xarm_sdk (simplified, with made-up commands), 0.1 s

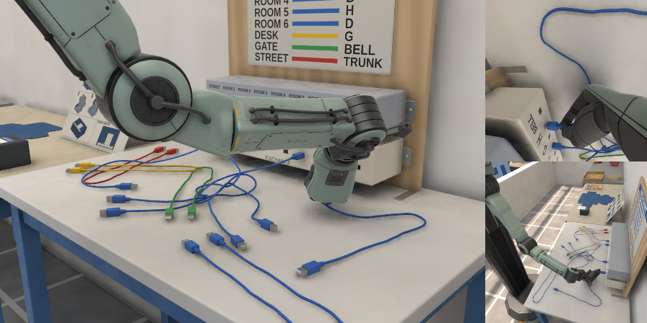R 737 121 68, 48 88 -6, -12 0 -99, 0, tips 13 51 146, 23 58 149, 8 54 76, -14 52 68. Base. Camera 50 -609 366, 53 80 -27, 83 -56 -2
arm.set_servo_cartesian([737.3, 121.0, 68.0, -93.6, 6.1, -29.1])
arm.set_gripper_position(0)
arm.move_thumb(13.4, 51.0, 146.0)
arm.move_index(23.3, 58.2, 149.0)
arm.move_middle(7.9, 53.7, 75.8)
arm.move_ring(-13.6, 52.0, 67.6)
base.move(0.0, 0.0, 0.0)

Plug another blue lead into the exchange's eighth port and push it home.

arm.set_servo_cartesian([739.2, 120.0, 71.6, -94.3, 6.8, -29.5])
arm.set_gripper_position(4)
arm.move_thumb(23.8, 83.5, 130.1)
arm.move_index(30.2, 24.5, 129.1)
arm.move_middle(7.9, 53.2, 76.1)
arm.move_ring(-13.5, 51.5, 67.6)
